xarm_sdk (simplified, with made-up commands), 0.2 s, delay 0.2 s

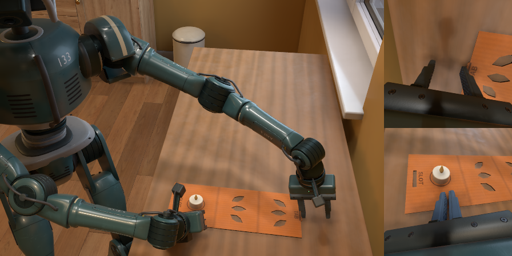R 439 216 859, -39 69 -62, 67 67 32, 6. L 617 483 861, 17 18 -97, -75 -62 -24, 51. Base. Camera 1033 -212 1717, -65 46 -61, 59 81 -1
right.set_servo_cartesian([438.6, 216.1, 859.2, 152.2, -45.9, 155.6])
right.set_gripper_position(47)
left.set_servo_cartesian([617.3, 483.0, 860.7, -166.0, 1.7, -49.9])
left.set_gripper_position(398)
base.move(0.0, 0.0, 0.0)

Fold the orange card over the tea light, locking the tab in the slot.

right.set_servo_cartesian([439.4, 215.6, 849.4, 153.2, -45.4, 154.4])
right.set_gripper_position(66)
left.set_servo_cartesian([614.4, 480.3, 864.1, -166.5, -0.3, -50.7])
left.set_gripper_position(403)
base.move(-0.2, 0.1, 0.0)
